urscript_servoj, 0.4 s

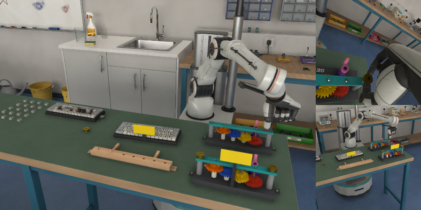R joints -30 34 63 -15 132 -169, 479 366 958, -4 1 -100, -89 46 4, 10, tips 25 44 154, 26 86 156, 9 63 89, -15 61 79, -31 59 72. Torso joints 361. Base. Camera 1560 249 1513, -86 -30 -41, -32 95 0
servoj([-0.5207, 0.5854, 1.1044, -0.2634, 2.3036, -2.9470])
rq_move(236)
set_thumb([0.025, 0.044, 0.154])
set_index([0.026, 0.086, 0.156])
set_middle([0.009, 0.063, 0.089])
set_ring([-0.015, 0.061, 0.079])
set_little([-0.031, 0.059, 0.072])
set_torso([0.361])
set_base([0.000, 0.000, 0.0000])

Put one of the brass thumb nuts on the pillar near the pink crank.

servoj([-0.5193, 0.5929, 1.1163, -0.2516, 2.2889, -2.9454])
rq_move(255)
set_thumb([0.026, 0.053, 0.151])
set_index([0.027, 0.077, 0.152])
set_middle([0.009, 0.064, 0.089])
set_ring([-0.014, 0.060, 0.080])
set_little([-0.030, 0.059, 0.072])
set_base([0.000, 0.000, 0.0002])
